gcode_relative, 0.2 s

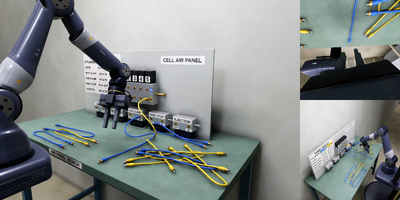R 387 -116 127, -44 -16 -89, 35 -94 -1, 28. Base. Camera -146 -756 390, 76 62 -20, 63 -77 -1

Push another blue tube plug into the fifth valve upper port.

G91 G1 X-25.7 Y-7.7 Z-30.6 A0.2 B-0.4 C-4.6 S27.8
